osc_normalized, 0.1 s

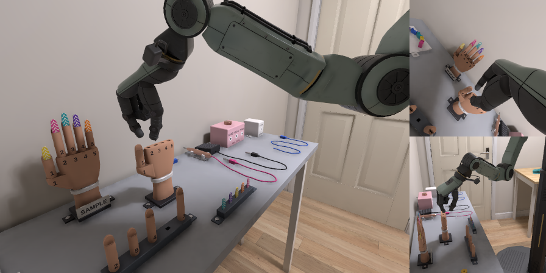R 312 650 211, 14 -6 -99, 63 78 4, 8, tips 19 37 149, 21 75 150, 8 53 89, -13 49 80. Base. Camera -157 622 349, 92 -21 -32, -23 -97 -2

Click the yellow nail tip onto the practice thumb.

[-0.048, -0.124, -0.012, 0.000, 0.000, 0.000, 0.85, 0.002, -0.005, 0.006, 0.003, 0.000, 0.006, 0.000, 0.000, 0.000, 0.000, 0.000, 0.000, 0.000, 0.000, 0.000]
